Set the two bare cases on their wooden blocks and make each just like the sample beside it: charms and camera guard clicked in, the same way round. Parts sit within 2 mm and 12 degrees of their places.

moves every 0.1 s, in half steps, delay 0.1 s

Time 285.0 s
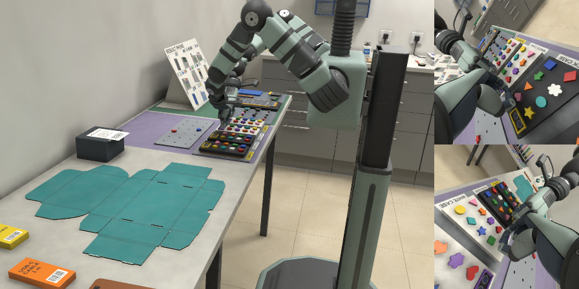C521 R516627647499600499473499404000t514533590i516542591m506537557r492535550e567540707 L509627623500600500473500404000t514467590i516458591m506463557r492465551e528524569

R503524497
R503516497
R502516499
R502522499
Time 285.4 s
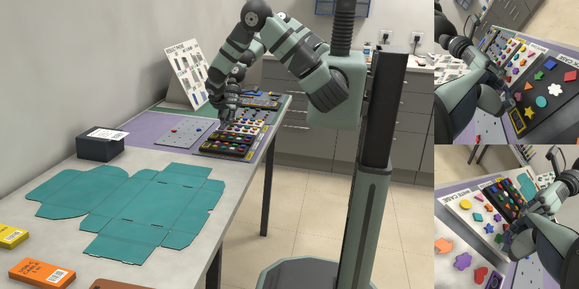C521 R516632647500600500473500404000t514533590i516542591m506537557r492535550e565541707 L509627623500600500473500404000t514467590i516458591m506463557r492465551e528524569

R502526499
R504532501t501504499i501497499
R502530501m500500499r500500499
R505528503r500500498
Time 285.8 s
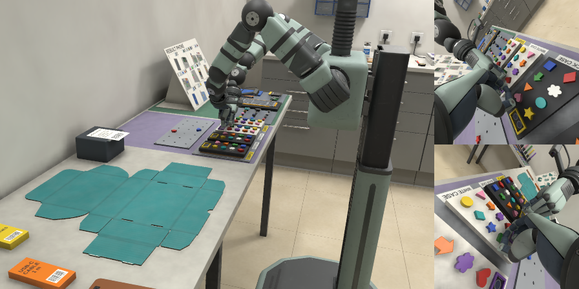C521 R516633646498600499473498404000t514532588i517541589m506537557r492535550e564543707 L510627623500600500473500404000t514467590i516458591m506463557r492465551e528524569

R505512503t500505501i499497501m500500498
R507496504
R511486501
R518480497
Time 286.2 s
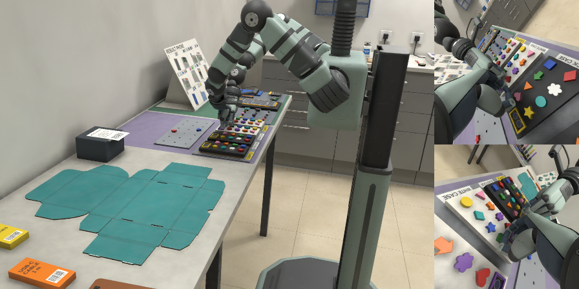C521 R516633647500600500473500404000t514533590i516542591m506537555r492535549e564542706 L509628623500600500473500404000t514467590i516458591m506463557r492465551e528525569

R533482491t501504498e518492512
R544492486e516498514
R532502489
R512510497
